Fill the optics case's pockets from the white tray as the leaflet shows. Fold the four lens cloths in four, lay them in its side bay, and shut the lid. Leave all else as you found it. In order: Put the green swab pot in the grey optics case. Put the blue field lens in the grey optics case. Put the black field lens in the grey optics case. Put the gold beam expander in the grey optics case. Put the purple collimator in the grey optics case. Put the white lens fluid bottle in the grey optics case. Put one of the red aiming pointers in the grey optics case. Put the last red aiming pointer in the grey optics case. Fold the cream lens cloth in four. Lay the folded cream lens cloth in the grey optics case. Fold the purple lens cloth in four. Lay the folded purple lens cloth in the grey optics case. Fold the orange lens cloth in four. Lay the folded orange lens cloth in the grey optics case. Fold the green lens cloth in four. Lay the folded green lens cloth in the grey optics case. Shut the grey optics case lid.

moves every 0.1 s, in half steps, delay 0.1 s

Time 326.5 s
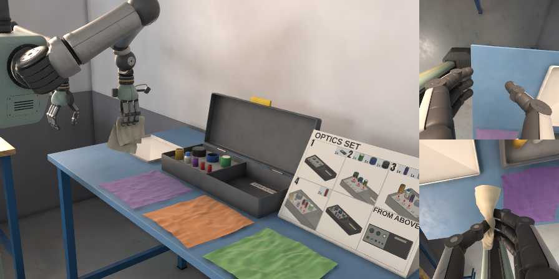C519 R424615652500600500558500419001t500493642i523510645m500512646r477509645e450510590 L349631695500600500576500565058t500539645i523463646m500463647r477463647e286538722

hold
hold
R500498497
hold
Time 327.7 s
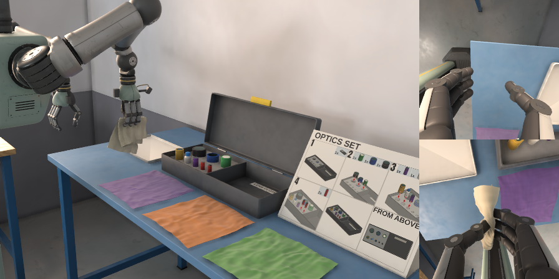C519 R429615647501600499558499419001t500493642i523510645m500512646r477509645e456510583 L354632689500600499576500565058t500539645i523463646m500463647r477463647e292538716

B500446500
R502500493501500502500 B500440500
B500439501
R492498503 B500439501
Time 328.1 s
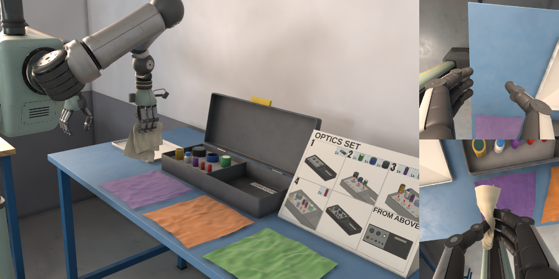C519 R448615627500600500558500419001t500493642i523510645m500512646r477509645e474510564 L372631669500600500576500565058t500539645i523463646m500463647r477463647e309538697

B500445501
B500452500
B500461500
B500473500
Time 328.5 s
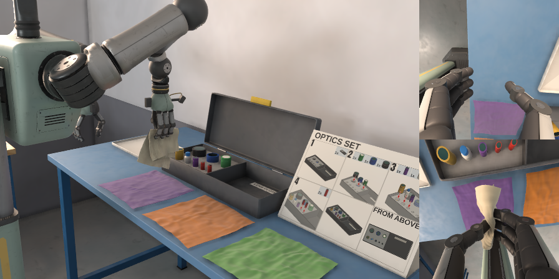C519 R463615611499600500558501419001t500493642i523510645m500512646r477509645e488510549 L387631654500600500576500565058t500539645i523463646m500463647r477463647e323538682

B500486500
hold
hold
hold
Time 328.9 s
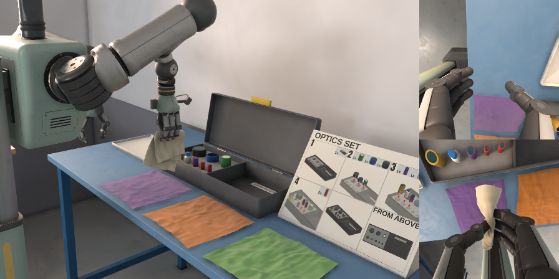C519 R465615609500600500558500419001t500493642i523510645m500512646r477509645e491510547 L390631651500600500576500565058t500539645i523463646m500463647r477463647e326538679

hold
hold
hold
hold
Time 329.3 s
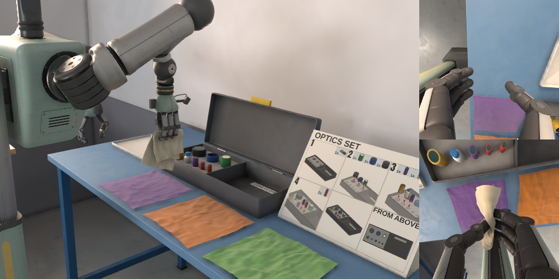C519 R465615609500600500558500419001t500493642i523510645m500512646r477509645e491510547 L389631652500600500576500565058t500539645i523463646m500463647r477463647e326538679

hold
hold
hold
hold
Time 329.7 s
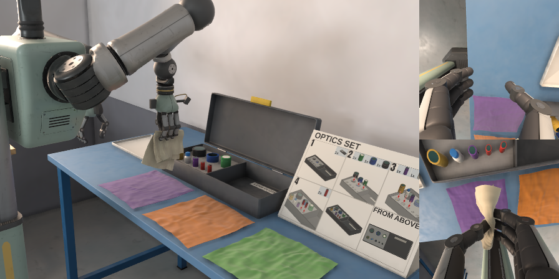C519 R465615610500600500558500419001t500493642i523510645m500512646r477509645e491510547 L389631652500600500576500565058t500539645i523463646m500463647r477463647e326538679

R517498489 L510498490
R537496482500498500500 L521498484e531482504
R556496474500496500500 L530500480e550476502
R567496469500496500500 L537498476e557478502
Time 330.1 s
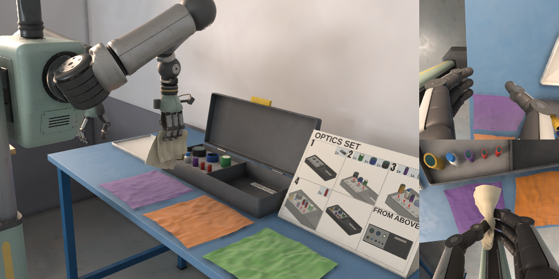C519 R470614607500600500559500419001t500493642i523510645m500512646r477509645e492510544 L392631650500600500576500565058t500539645i523463646m500463647r477463647e329536680

R571496468500496500500 L539498475e557486502
R571494468500494500500 L539500475e554488501
R568494467502494499500 L537500476e557496499
R568494470502496499500e519514463 L539500475e556496497
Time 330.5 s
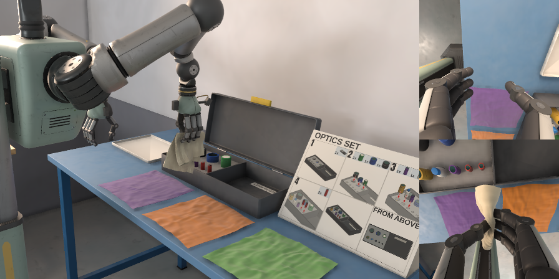C519 R486614601500600500562500422001t500493642i523510645m500512646r477509645e496510535 L401632645500600500576500565058t500539645i523463646m500463647r477463647e341532680

R568496480500496500500e520524474 L539500475
R568498490500496500500e513520490 L539500475
R567500509 L537500476
R565500525 L537500476
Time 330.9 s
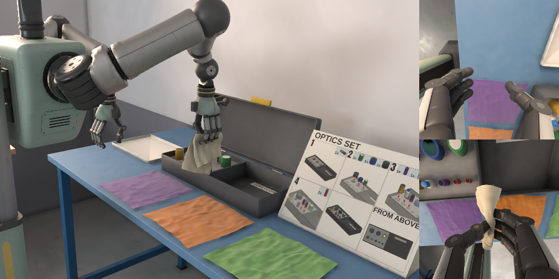C519 R501613597499600500564501424001t500493642i523510645m500512646r477509645e500513528 L409632640500600500576500565058t500539645i523463646m500463647r477463647e353531679

R562500538 L537498476
R561502539e497522548 L537500476
R559504538e499532548 L537500476
R553510532 L537500476
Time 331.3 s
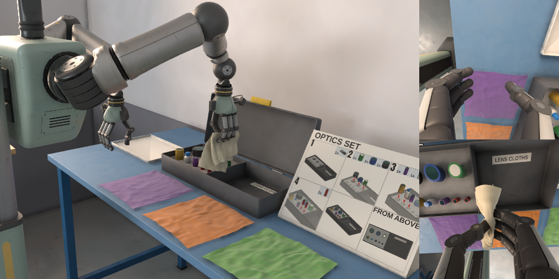C519 R517614607499600500564501424001t500493642i523510645m500512646r477509645e499518537 L419632634499600500576500565058t500539645i523463646m500463647r477463647e367531676

R538520526 L537500476
R523530520 L536500475
R513538513 L536500475
R507542509 L537498476
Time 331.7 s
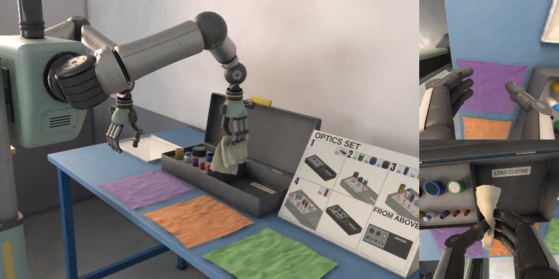C519 R524621611499600500564501424001t500493642i523510645m500512646r477509645e499524544 L428632629500600500576500565058t500539645i523463646m500463647r477463647e377531672

R505534506e505538519 L528498481
R502524503e505534514 L517500487
R500512500e502520509 L508500494
Re499508508 L500498497
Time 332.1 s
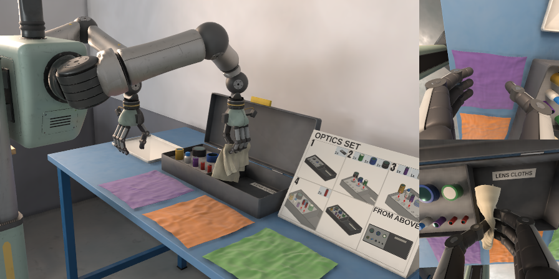C519 R525627613500600500564500424001t500493642i523510645m500512646r477509645e500530546 L433633626500600500576500565058t500539645i523463646m500463647r477463647e382532670

hold
hold
hold
hold
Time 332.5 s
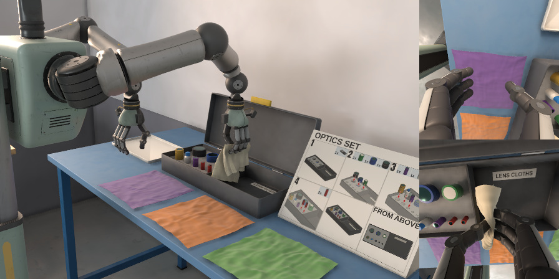C519 R525627613500600500564500424001t500493642i523510645m500512646r477509645e500530546 L433632626500600500576500565058t500539645i523463646m500463647r477463647e382532670

hold
hold
hold
hold
hold
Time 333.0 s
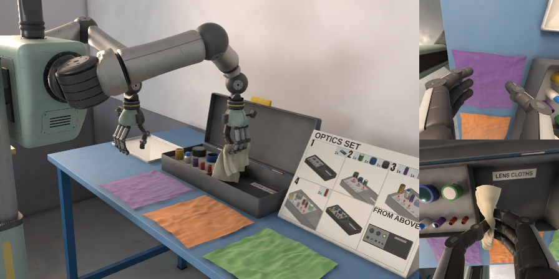C519 R525627613500600500564500424001t500493642i523510645m500512646r477509645e500530546 L433632627500600500576500565058t500539645i523463646m500463647r477463647e382532670

hold
R499504498
R499512498
R500522497
R502526493
R504526492
